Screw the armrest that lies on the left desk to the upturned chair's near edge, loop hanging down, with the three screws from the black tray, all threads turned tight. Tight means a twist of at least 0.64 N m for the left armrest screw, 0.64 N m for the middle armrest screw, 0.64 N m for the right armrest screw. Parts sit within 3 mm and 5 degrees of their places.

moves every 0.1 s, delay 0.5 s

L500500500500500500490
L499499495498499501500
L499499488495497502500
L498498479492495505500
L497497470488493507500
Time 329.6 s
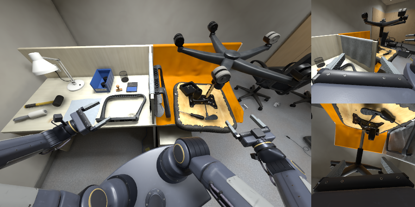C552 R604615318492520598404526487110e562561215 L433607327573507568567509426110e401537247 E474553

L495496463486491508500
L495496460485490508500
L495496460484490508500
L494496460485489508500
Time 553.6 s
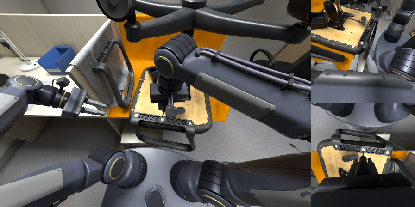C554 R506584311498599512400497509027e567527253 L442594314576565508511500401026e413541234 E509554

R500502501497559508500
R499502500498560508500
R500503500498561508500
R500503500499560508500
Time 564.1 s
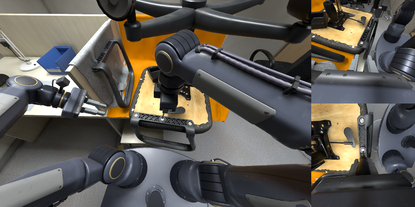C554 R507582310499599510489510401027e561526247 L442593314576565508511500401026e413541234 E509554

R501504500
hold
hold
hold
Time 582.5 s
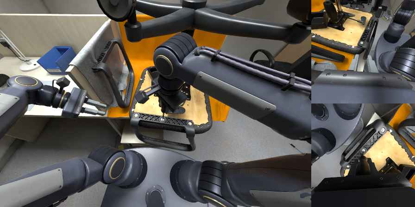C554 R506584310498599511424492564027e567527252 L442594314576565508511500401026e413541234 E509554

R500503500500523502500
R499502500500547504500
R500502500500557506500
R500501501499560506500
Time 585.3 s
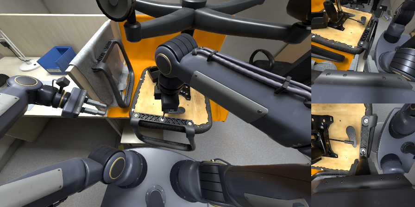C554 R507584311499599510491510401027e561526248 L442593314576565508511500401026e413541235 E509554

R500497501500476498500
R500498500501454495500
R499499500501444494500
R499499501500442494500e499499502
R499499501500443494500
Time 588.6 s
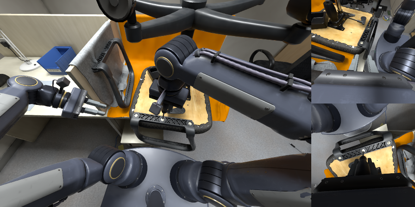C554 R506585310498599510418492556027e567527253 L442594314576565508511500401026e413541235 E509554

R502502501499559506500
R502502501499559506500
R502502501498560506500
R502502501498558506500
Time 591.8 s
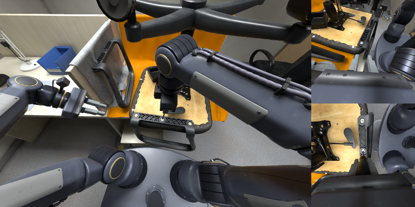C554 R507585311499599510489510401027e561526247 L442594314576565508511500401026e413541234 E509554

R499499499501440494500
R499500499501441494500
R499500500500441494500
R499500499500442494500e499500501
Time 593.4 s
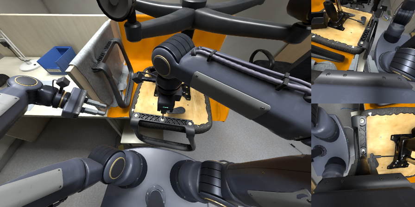C554 R506584310498599511490489599027e566526252 L442594314576565508511500401026e413541234 E509554

R503499500501445494500
R501500500501467496500
hold
R501499500500498500500
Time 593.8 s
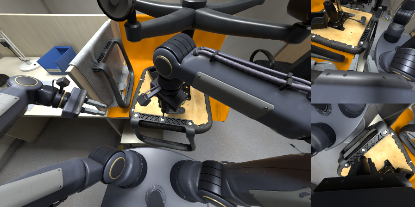C554 R506584310499599511417493555027e566526253 L442594314576565508511500401026e413541234 E509554

hold
hold
R501502500
R501505499501502500500
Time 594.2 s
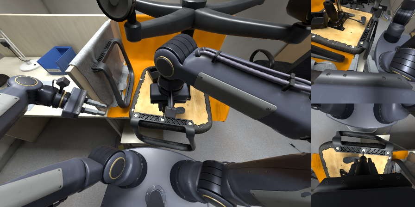C554 R507584310499599511400500494027e567527253 L442594314576565508511500401026e413541234 E509554

R500504499501514501500
R500502501500527502500
R500502502499534503500
R500502501500534503500
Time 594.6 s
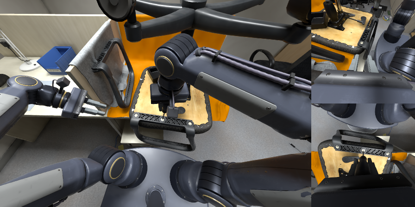C554 R507584310499599510400499494027e567527253 L442594314576565508511500401026e413541234 E509554

R500502499501535503500
R500502501500535503500
R501502500500535504500
R500502500500534503500e496499497
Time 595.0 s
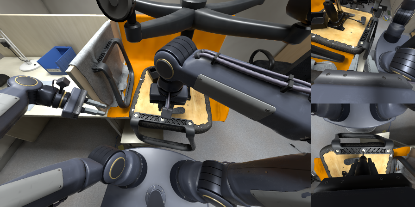C554 R507585310498599510402496520027e567527253 L442594314576565508511500401026e413541235 E509554

R501502500500534503500
R501502501499535503500
R501502502499535503500
R501502501499534503500
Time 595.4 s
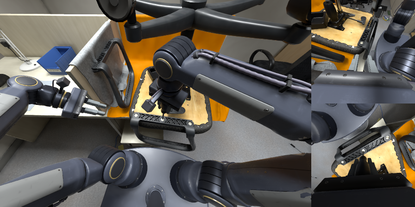C554 R506585310498599510425492566027e567527253 L442594314576565508511500401026e413541235 E509554

R501502500500534503500
R501502500500535503500
R501499500500499500500
hold
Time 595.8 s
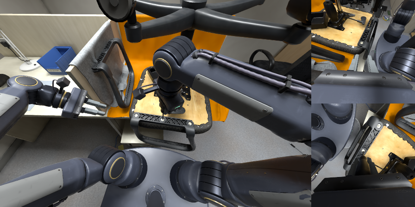C554 R506585310498599511468489594027e565526252 L442594314576565508511500401026e413541235 E509554

hold
hold
hold
R501503500
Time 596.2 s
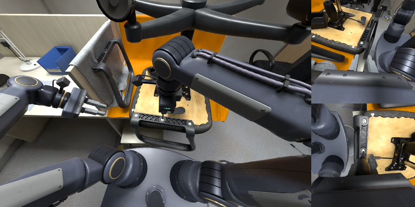C554 R506585311499599511510489599027e565526252 L442594314576565508511500401026e413541235 E509554

R501506500
R501509501
R501512501
R500512501500505500500
R500512501500509501500
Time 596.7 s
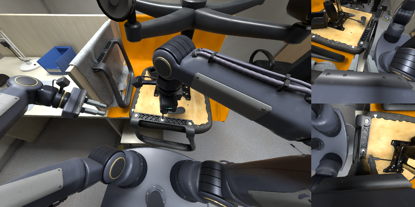C554 R506585311498599511496489599027e565526252 L442594314576565508511500401026e413541234 E509554

R501512502499512502500
R501512502499513502500
R501512502499514502500
R501512502499513502500
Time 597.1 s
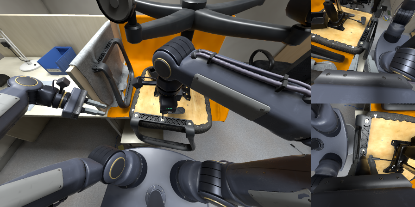C554 R506585311498599512497488599027e565526253 L442594314576565508511500401026e413541235 E509554

hold
R501512502
hold
hold
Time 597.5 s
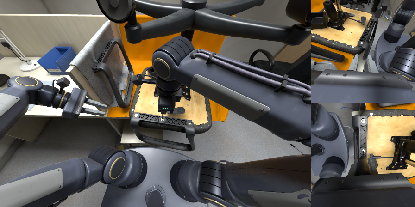C554 R505585311499599512512488599027e565526253 L442594314576565508511500401026e413541235 E509554

R501512501500507501500
R500512501500510501500
R500512502499511501500
R502512502499510502500
hold
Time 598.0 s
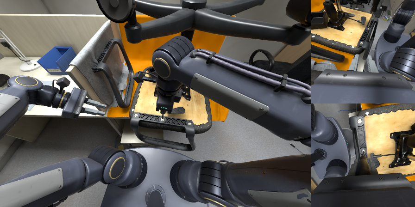C554 R506585311498599511519489597027e565526253 L442594314576565508511500401026e413541235 E509554

hold
R500512502499504500500
hold
hold
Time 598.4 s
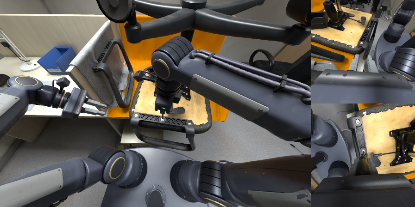C554 R505585311499599512529489595027e565526252 L442594314576565508511500401026e413541235 E509554

hold
R501499499500502500500 L495501496
R499487495501498499500 L488502491
R493483487503488496500 L481502486
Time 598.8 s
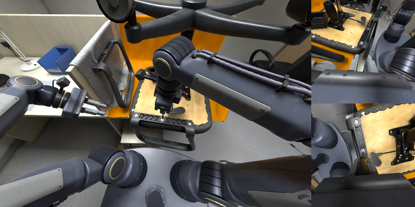C554 R505585311499599512530489595027e564526253 L442594314576565508511500401026e413541235 E509554

R484489478506477491500 L477503483
R477495472508470487500 L480503485
R474498472507466485500 L486502489
R473499477504464484500e475497498 L493501494
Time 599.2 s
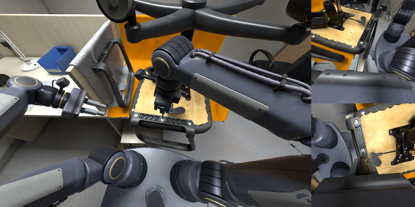C554 R505584311499599512531489595027e565526252 L440594313576565508511500401026e414541233 E509554

R474499484501464484500
R476499494498465485500
R476499504494465486500
R477499512491465487500
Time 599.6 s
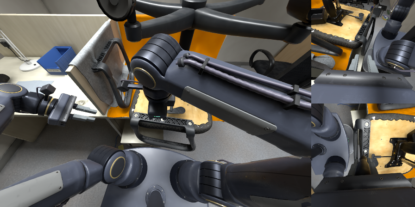C554 R498580301508597522492478597027e561526251 L431595307576564508511500401026e414542230 E509554

R477499518489465488500
R478499521488464489500
R479499521488464490500
R478499520488463490500
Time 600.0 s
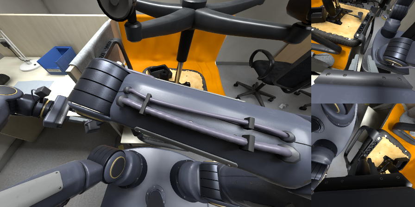C554 R486579296517594529438487578027e548525254 L430595306576565508511500401026e414542230 E509554

R478500521487464491500
R481501519488469493500
R485503517490474495500
R492507511494482497500
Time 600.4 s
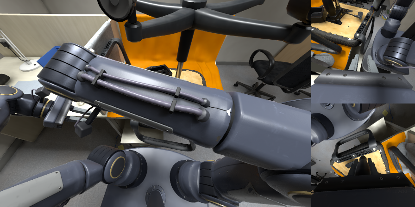C554 R476579304520595522407511536027e535527263 L430595306576565508511500401026e414542230 E509554

R498511505497491498500e496502502
R501508501e499500498
hold
hold
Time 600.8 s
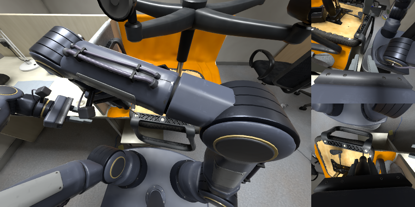C554 R467579312523596515405525484027e524533274 L430595306576565508511500401026e414542230 E509554

hold
hold
hold
hold
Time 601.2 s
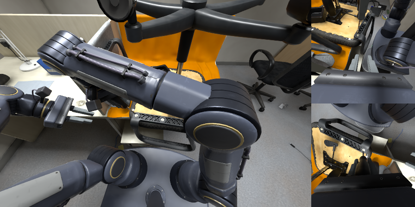C554 R465583315524596514408527471027e523534275 L430596306576565508511500401026e414542230 E509554

R501500499
R502501499
R502503499
R502503500
R501503500
R501503500
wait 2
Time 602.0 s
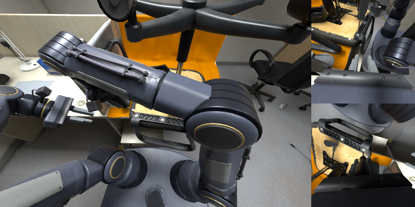C554 R465583315524596514408527471027e523534275 L430596306576565508511500401026e414542230 E509554

hold
R501502499506524504500
R500502499512547507500
R500502499514557508500
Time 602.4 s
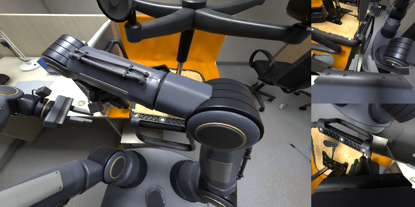C554 R465584315524596514408527471027e523534275 L430596306576565508511500401026e414542230 E509554

R500501501514557508500
R500500501514555508500
R501500501514557508500e491500486
R501500501514556508500
R500500501514556507500
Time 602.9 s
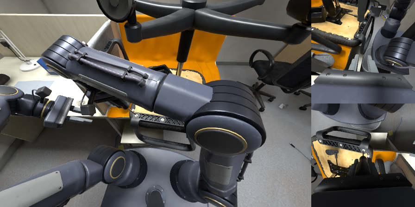C554 R465585315524596514404521517027e522533272 L430596306576565508511500401026e414542230 E509554

R501500501513556507500
R502500501513557508500
R502499501513556508500
R501500501513557507500e486505487
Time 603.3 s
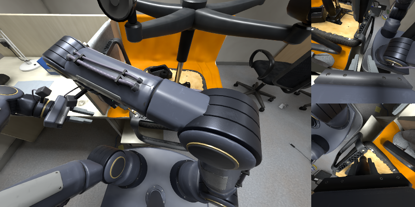C554 R465585315522597514450499587027e519533267 L430596306576565508511500401026e414542230 E509554

R501500501513558507500
R502500499514557508500
R503500500513556508500
R503500500513557509500
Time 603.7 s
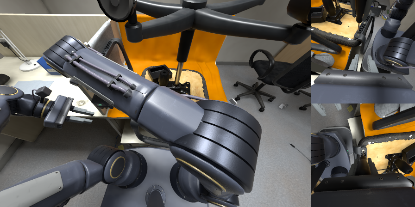C554 R465585316522596514533479592027e516534263 L430596306576565508511500401026e414542230 E509554

R503500499513557509500e494503495
R502500499513557508500e499501499
R502500499513556509500e502499503
R502500499513556509500e502499501
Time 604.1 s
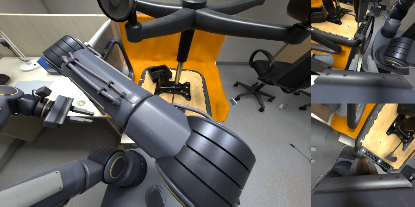C554 R465585316523596515592473529027e511535257 L430596306576565508511500401026e414542230 E509554

R502500499513556509500e501499499
R502500498513553509500e503498500
R501500499508533506500
hold
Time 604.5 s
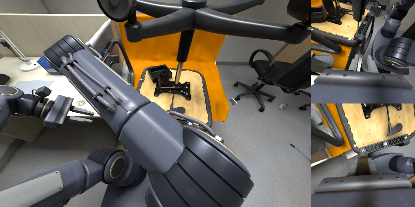C554 R466585316524596514583488445027e510536256 L430596306576565508511500401026e414542230 E509554

hold
hold
R501499500
R500499499500496500500
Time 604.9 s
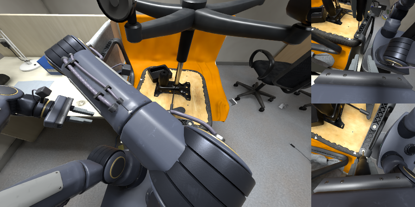C554 R466585316524596514520510402027e510535255 L430596306576565508511500401026e414542230 E509554

R499499500495477497500
R499499501489455494500
R499499501486446493500
R499499501485443493500
R499499500485443493500
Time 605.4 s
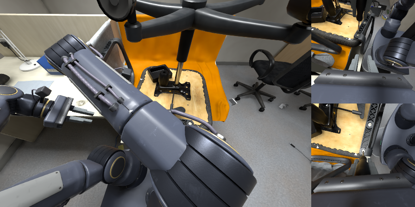C554 R466584316524596514516510402027e510535256 L430595306576565508511500401026e414542230 E509554

R499500499486445493500
R500500498486443493500
R499500499485443492500
R500500499485443492500
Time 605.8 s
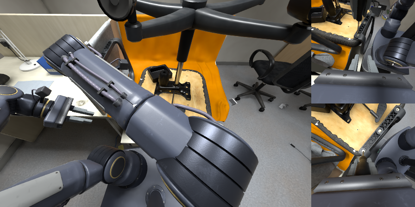C554 R465584316524596514574491433027e513534261 L430595306576565508511500401026e414542230 E509554

R500500497486444492500
R500500497486444492500
R500500498485443491500
R501500498485443491500
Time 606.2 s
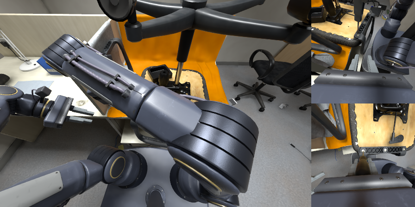C554 R465584316523596515596475513027e517534266 L430595306576565508511500401026e414542230 E509554

R502499497486444492500
R502499498486445492500
R503499498486444492500
R503500499486443492500
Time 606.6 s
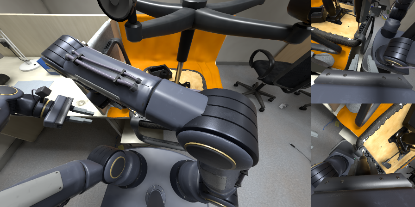C554 R464585316523596515548476585027e520534272 L430595306576565508511500401026e414542230 E509554

R503499498487443492500
R502500499487444491500
R502499499487444491500e502502508
R502499500486443491500
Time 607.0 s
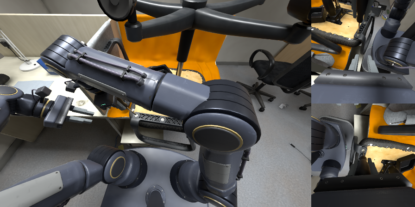C554 R464585315523596514465495594027e523534277 L430595306576565508511500401026e414542230 E509554

R503499501487448493500
R503502501492466496500
R502504500499492499500
R502503500506522503500
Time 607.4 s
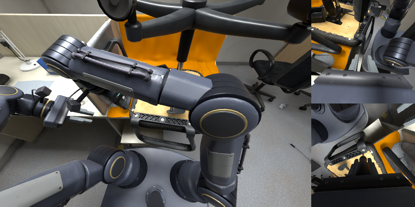C554 R465585315523596514407518533027e525535281 L430595306576565508511500401026e414542230 E509554

R501503501511545506500
R500503501514556507500
R500503500515557507500
R501503500515559508500
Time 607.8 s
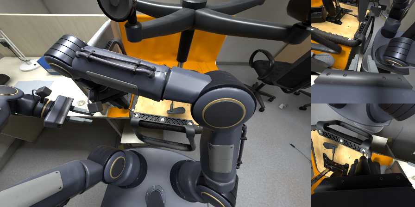C554 R466585315523596513408526472027e527536284 L430596306576565508511500401026e414542230 E509554

R501502502514559508500
R501502503513557507500
R501503502514558507500
R501503501514558507500
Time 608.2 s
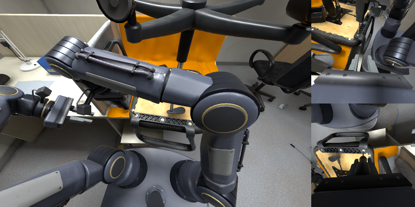C554 R465585315523596513408517536027e525535280 L430596306576565508511500401026e414542230 E509554

R502503501514558507500
R502503501514558507500
R503502501514559508500
R503502502513559508500
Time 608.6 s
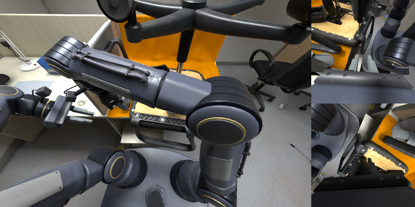C554 R465585315522597513469494595027e523534275 L430596306576565508511500401026e414542230 E509554

R503502502513559508500e491501486
R503503500514559508500
R503503500514559508500
R503503500514558508500
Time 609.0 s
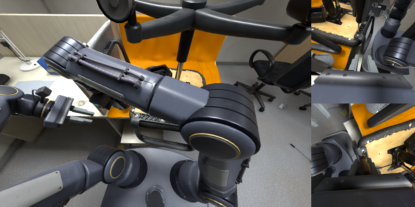C554 R464585316523596515551475582027e520533270 L430596306576565508511500401026e414542230 E509554

R504503499514558509500
R503503499514559509500
R503503500513559509500
R502503499514559509500
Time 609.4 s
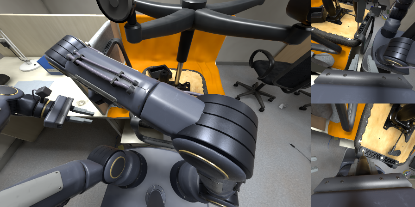C554 R465585317523596515596475509027e517534265 L430596306576565508511500401026e414542230 E509554

R502503500513555508500
R501503499509534505500
R501503500504512502500
R501503500
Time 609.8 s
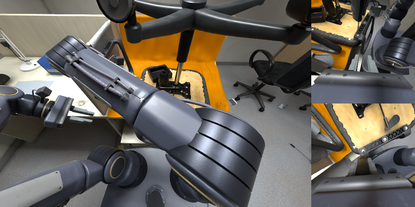C554 R466585316524596514571493429027e513534260 L430596306576565508511500401026e414542230 E509554

R501503501500501501500
R501502501
R501500501
R500498500500497500500
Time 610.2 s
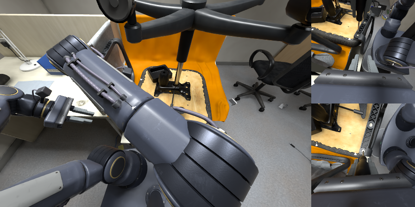C554 R466585316524596514516510402027e511535256 L430596306576565508511500401026e414542230 E509554

R499498500495477497500
R499499501489455494500
R499499501486446493500e508498510
R499499500486444493500
